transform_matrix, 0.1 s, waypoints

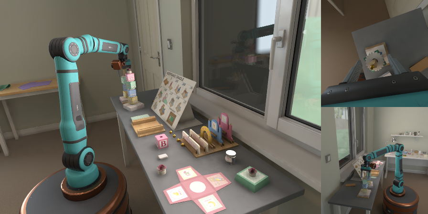R 567 474 226, 9 35 -93, 97 -26 0, 74. Base. Camera 1 -1142 553, 45 82 -35, 86 -50 -7
matrix: 0.243 0.966 0.092 0.567 0.901 -0.260 0.347 0.474 0.359 -0.002 -0.934 0.226; gripper: 0.074
base: 0.000 0.000 0.000

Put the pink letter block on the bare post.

matrix: 0.242 0.965 0.095 0.563 0.902 -0.260 0.345 0.467 0.358 0.002 -0.934 0.241
